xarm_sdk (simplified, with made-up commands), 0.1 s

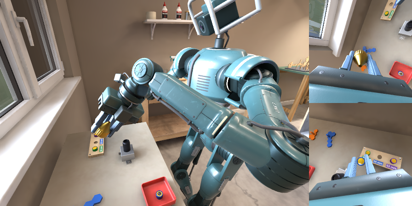R 555 -59 132, 59 36 -72, 52 -86 0, 24. L 541 205 284, 61 -17 -77, -79 -14 -60, 38. Base. Camera 501 592 526, -26 -88 -41, -96 29 -1
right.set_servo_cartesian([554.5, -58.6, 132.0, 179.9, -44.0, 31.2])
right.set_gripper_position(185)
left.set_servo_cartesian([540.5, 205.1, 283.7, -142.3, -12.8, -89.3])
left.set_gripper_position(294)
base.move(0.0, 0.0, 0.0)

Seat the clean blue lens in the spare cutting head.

right.set_servo_cartesian([512.8, -21.5, 137.0, 179.9, -44.0, 36.2])
right.set_gripper_position(146)
left.set_servo_cartesian([540.4, 205.1, 284.1, -142.2, -12.8, -89.3])
left.set_gripper_position(0)
